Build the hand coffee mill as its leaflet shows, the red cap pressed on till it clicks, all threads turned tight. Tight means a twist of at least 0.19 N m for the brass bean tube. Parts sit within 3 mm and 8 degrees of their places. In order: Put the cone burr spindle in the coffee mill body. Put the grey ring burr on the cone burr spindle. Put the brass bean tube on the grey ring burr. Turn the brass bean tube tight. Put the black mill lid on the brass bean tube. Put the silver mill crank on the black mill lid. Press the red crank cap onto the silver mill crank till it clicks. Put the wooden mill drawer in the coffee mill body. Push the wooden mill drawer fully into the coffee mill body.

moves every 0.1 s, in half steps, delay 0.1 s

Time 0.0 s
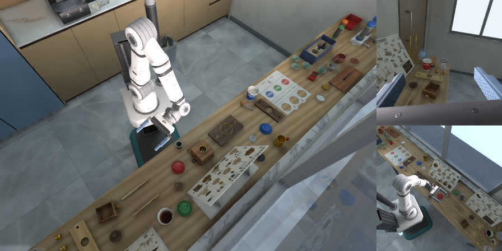C559 R451711358432508427428478565110e454627430

hold
B500500502
B500500506
B500500512
B500500522
B500500531
B500500540
R503500501 B500500548
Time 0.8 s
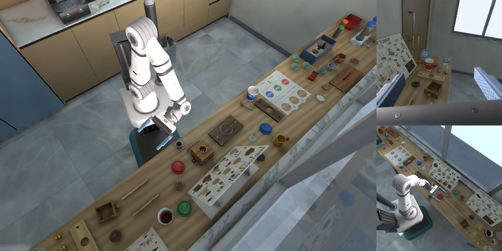C559 R455711359435508425425478562110e455627432

B501501555
B501501563
B501501571
B501501579
B501502586
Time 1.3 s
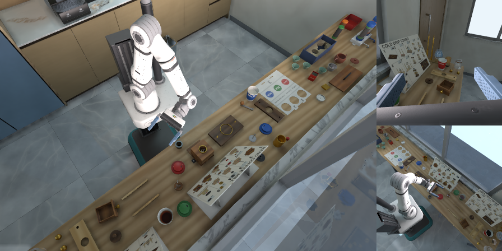C559 R469711363446508416417478551110e459627436

R503500501 B501502593
B501502599
B501503604
R500500500500498500500 B501504609
B500504613
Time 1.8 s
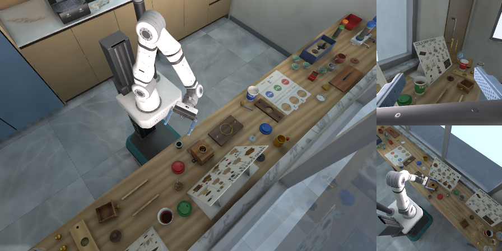C559 R491711375468508406407478530110e464627444

B500505616
R498500501 B502508619
B501507619
B498504618
B500509617
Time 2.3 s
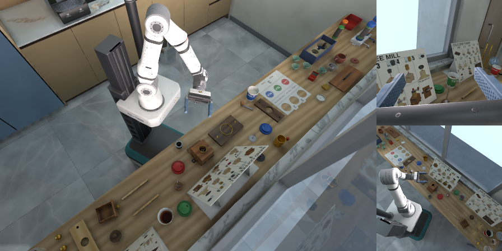C559 R514711398500508400403478498110e466627455

B503512613
B500506609
B500508613
B502513607
B500509607
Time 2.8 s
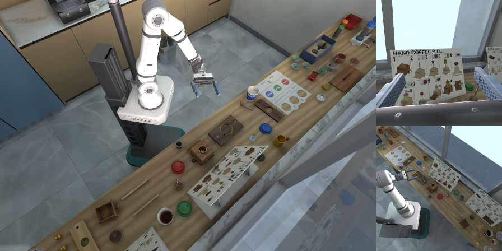C559 R529711429532508406408478467110e467627468

B501509612
B506515603
B505511588
B501505579
B502509584
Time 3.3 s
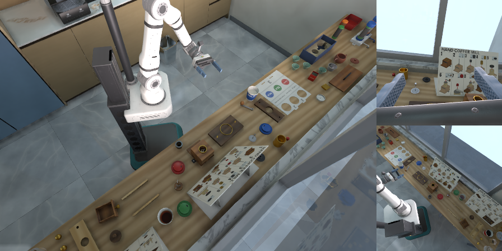C559 R534711464560508421424477439110e462627479

R505502511 B501510583
B498507582
B499509581
B500513571
B497509563
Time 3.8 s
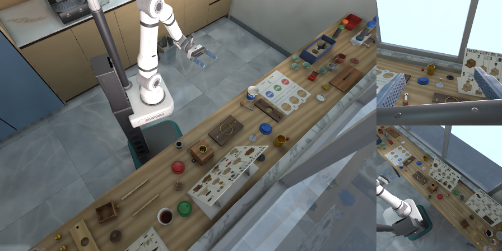C559 R531711489578508438441478423110e458627487

B498510563
B499512555
B498511549
R501500494500502500500 B496510543
R499498491 B497512537
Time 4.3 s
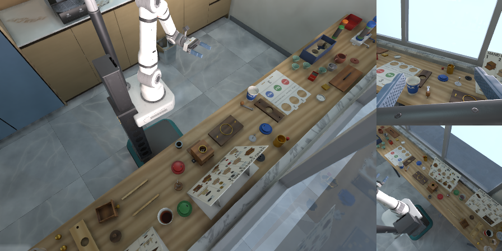C559 R525711505587508452454478414110e454627491

B497512531
B497512526
B498513518
R500500500
R503500501
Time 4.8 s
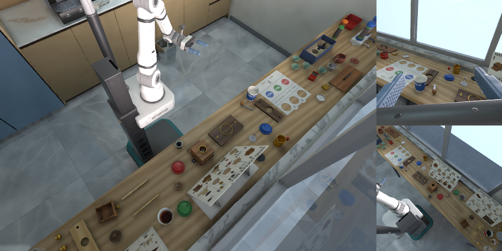C559 R523711510589508456459478412110e452627492

hold
hold
hold
hold
hold
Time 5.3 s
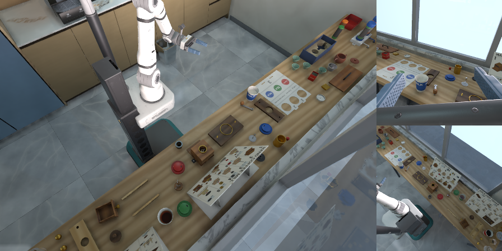C559 R523711510590508456459478412110e452627492

hold
hold
R496500476499510506460 B500500500
R490498449496522512460
R484496419496534519460
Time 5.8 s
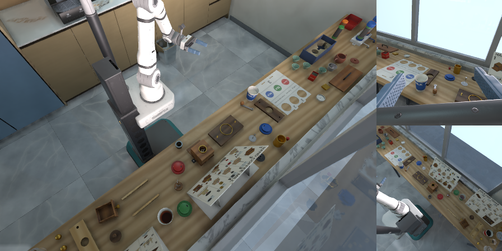C559 R522711505586511450454475415105e451626489

R478496399497542524460
R474498387500546529460
R471498382501546531460
R471496382505546533462
R470496380507546532500
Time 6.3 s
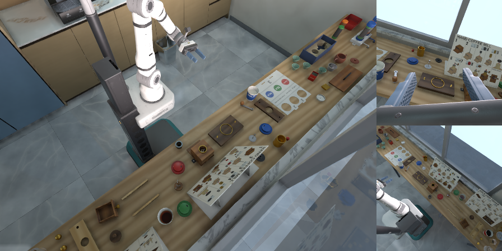C559 R516710481560527425435462434064e446624473

R468496381513544530500
R469498383516540528500
R471496385518538527500
R471496385518538524500
R472496386522536522500
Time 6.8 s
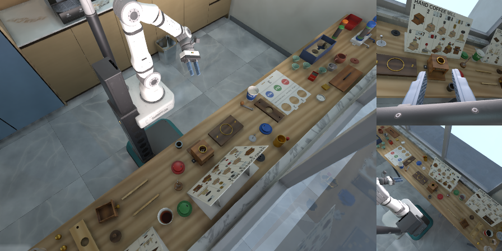C559 R507710448517551416425451455040e433624463

R470496388524534518500
R471496389526532514500
R474496390527530511500
R476496389526528507500
R476496389527526504500
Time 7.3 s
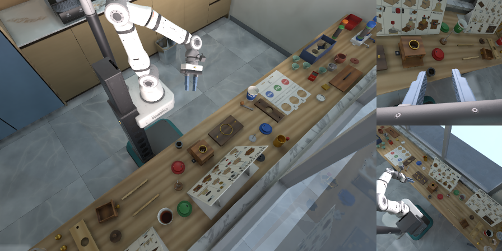C559 R501709423490568427421450464040e426625469

R477496390526524499500
R478496389525522495500
R480496388523522492500
R480496388520520491500
R480496388519520489500
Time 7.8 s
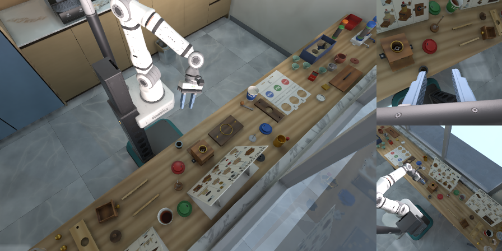C559 R495708396480583448413461471040e437624471

R480496388517518486500
R482494387512518482500
R483494386509516482500
R483494386507516481500
R482494384504516481500
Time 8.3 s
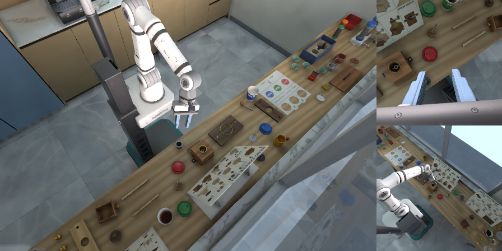C559 R491707365487592464404479482040e448624459

R482494384498516479500
R485494385494516480500
R486494386492516481500
R484494390490514482500
R486494411488510486500
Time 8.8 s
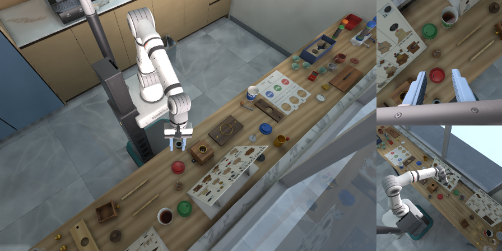C559 R487705340497593462400494494040e453628441

R491494436492508491500
R497496466495504496500
R500500486497502499500
hold
hold
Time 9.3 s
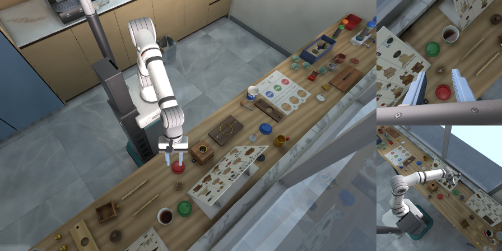C559 R485704328500591458400500499040e454629436

hold
R500506500
R499514503e498514501
R501526502e499528503
R500536500e498540501
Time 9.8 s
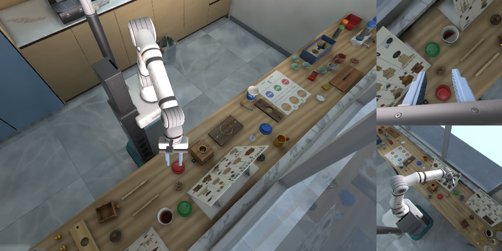C559 R485707328500591458400500499040e454632437

R500544500e500542500
R500554500e501544497
R500550500e501544497
R500548500e500544500
R500544500e500544500
